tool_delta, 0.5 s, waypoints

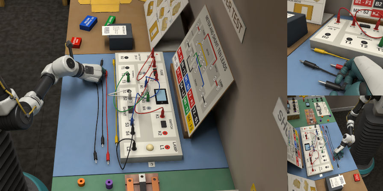R -182 1134 1299, -3 85 53, 99 -3 10, 6, tips 18 32 106, 18 63 108, 6 43 74, -10 41 66, -21 39 60. Base. Camera 1131, 2 69 72, 100 -3 0

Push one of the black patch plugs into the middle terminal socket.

R498499502500500500494t499503500i501494500m500500500r500500500l500500500
